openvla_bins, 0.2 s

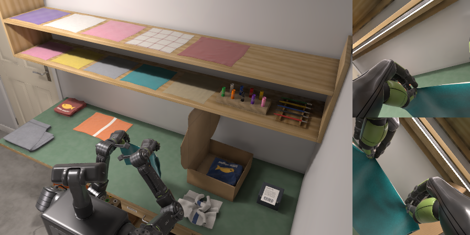R -131 178 1573, 25 43 87, 4 -90 44, 0, tips 17 47 121, 22 58 125, 4 57 124, -13 54 121, -28 56 109. L -267 135 1626, 26 43 87, -5 90 -43, 0, tips 15 -43 122, 22 -56 126, 3 -54 125, -12 -50 122, -27 -52 110. Base. Camera 1384, 0 -82 -58

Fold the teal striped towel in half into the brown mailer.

128 128 128 128 128 128 0 128 128 128 128 128 128 128 128 128 128 128 128 128 128 128 128 128 128 128 128 128 0 128 128 128 128 128 128 128 128 128 128 128 128 128 128 128 127 86 128
